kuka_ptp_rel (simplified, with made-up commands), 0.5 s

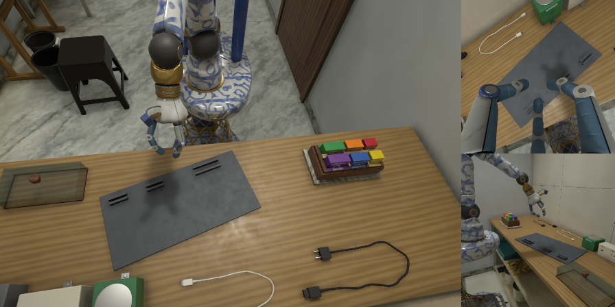R joints -18 -4 -36 125 5 26 127, 486 -125 1027, 52 -9 -85, -75 -53 -40, 34, tips 0 -26 145, 21 12 145, -22 12 145. Torso joints 483. Base. Camera 841 -46 1610, -49 12 -87, 14 99 6

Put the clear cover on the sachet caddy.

PTP_REL {A1 10.73, A2 11.63, A3 -7.04, A4 -8.50, A5 17.34, A6 6.28, A7 -17.69}
GRIP(38.9)
